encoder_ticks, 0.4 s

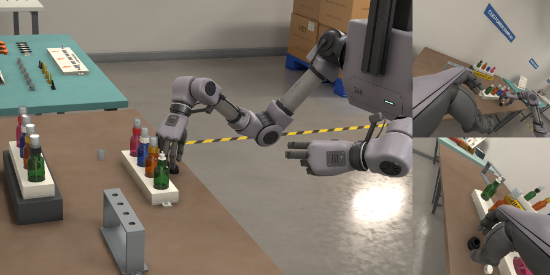R joints 25 20 105 40 -95 -23, 557 -306 39, 0 0 -100, 81 59 1, 42, tips 15 18 125, 23 75 125, 5 76 125, -11 40 66, -27 38 59. L joints 25 42 115 100 -71 44, 501 203 251, -26 -90 -34, -96 28 0, 63, tips 15 -8 124, 24 -85 125, 5 -85 125, -11 -41 66, -27 -38 59. Torso joints 388. Base. Camera 1465 1259 787, -51 -79 -35, -85 53 5
2330,2270,3237,2508,970,1784,42,15,18,125,23,75,125,5,76,125,-11,40,66,-27,38,59,2336,2526,3359,3191,1238,2553,63,15,-8,124,24,-85,125,5,-85,125,-11,-41,66,-27,-38,59,388,0,0,2048

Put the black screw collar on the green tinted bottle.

2317,2260,3213,2497,994,1763,31,15,25,125,23,71,125,5,71,125,-12,40,66,-27,38,59,2337,2525,3359,3191,1237,2553,63,15,-9,124,24,-86,125,5,-86,125,-12,-41,65,-27,-38,59,388,0,0,2048
